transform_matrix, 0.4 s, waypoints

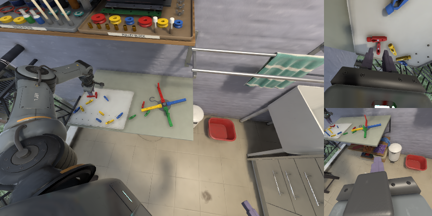R 309 -327 229, 49 76 -43, 84 -55 0, 0. L 243 822 71, -21 33 -92, -80 -60 -3, 28. Base. Camera 209 40 807, 35 29 -89, 63 -77 0
right matrix: 0.237 0.837 0.493 0.309 0.360 -0.547 0.756 -0.327 0.902 -0.002 -0.431 0.229; gripper: 0.000
left matrix: 0.563 -0.800 -0.208 0.243 -0.731 -0.599 0.327 0.822 -0.386 -0.032 -0.922 0.071; gripper: 0.028
base: 0.000 0.000 0.000

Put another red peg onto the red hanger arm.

right matrix: 0.241 0.836 0.493 0.309 0.363 -0.549 0.753 -0.327 0.900 -0.002 -0.436 0.229
left matrix: 0.524 -0.806 -0.275 0.219 -0.711 -0.592 0.379 0.847 -0.468 -0.003 -0.884 0.052
